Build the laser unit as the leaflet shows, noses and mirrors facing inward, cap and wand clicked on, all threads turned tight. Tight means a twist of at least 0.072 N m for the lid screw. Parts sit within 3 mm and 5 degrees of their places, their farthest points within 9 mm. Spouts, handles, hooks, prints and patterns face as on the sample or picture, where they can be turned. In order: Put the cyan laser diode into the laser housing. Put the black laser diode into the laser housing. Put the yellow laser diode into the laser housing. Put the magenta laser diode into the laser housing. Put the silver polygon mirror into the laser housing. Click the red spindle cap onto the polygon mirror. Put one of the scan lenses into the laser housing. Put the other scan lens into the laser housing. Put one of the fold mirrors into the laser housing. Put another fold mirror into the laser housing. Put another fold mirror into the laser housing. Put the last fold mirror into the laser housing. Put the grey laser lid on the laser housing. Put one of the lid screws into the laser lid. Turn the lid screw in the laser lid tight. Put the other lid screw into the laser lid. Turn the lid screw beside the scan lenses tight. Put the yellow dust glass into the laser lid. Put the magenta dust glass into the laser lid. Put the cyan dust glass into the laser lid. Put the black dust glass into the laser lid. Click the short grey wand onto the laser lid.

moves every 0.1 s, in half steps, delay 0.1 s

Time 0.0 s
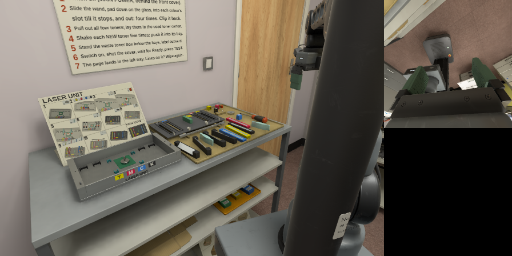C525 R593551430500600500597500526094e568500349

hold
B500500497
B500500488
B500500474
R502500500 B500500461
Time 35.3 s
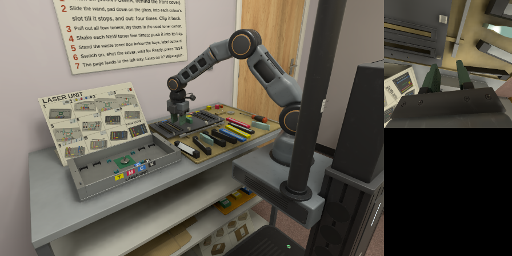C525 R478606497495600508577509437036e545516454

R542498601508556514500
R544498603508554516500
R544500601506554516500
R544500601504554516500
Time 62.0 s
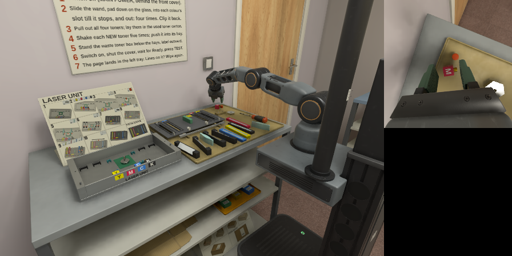C525 R536613604519586548592500462047e573559511

R502508500
R502516500
R502526500
R500536500
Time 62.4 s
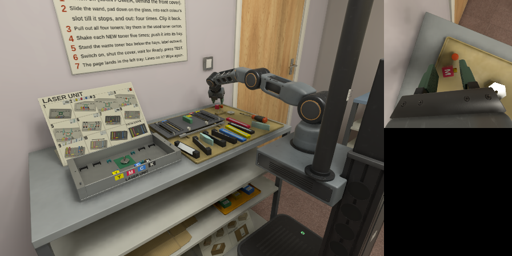C525 R536617604519586548592500462047e573560511

R500532500
R500520500
hold
R500502500
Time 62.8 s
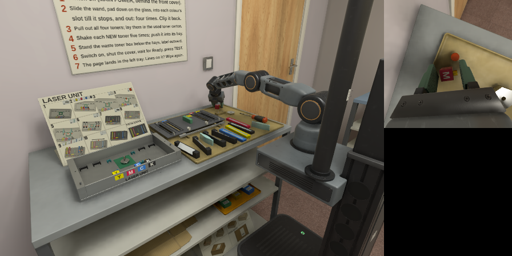C525 R536622604520586548592500462047e573563511

R500500500500498500492
hold
hold
R500500498500500500492
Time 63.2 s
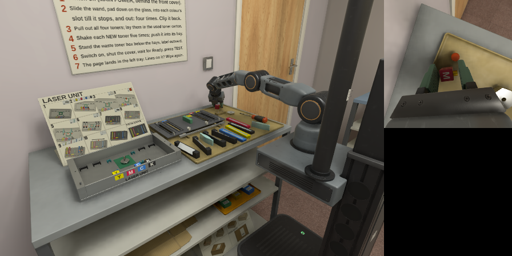C525 R536622604519586548593500462039e573562511

R500500498500500500492
R500500500500500500492
hold
R500500500500502500492
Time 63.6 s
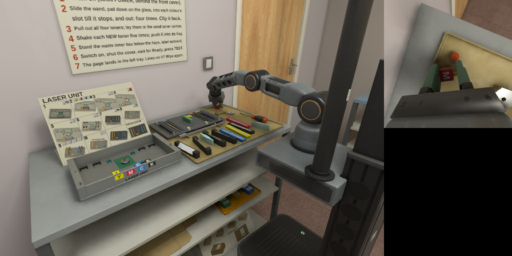C525 R536622604519586548593500462034e573562511

hold
hold
R500488500
R500474498500498502500
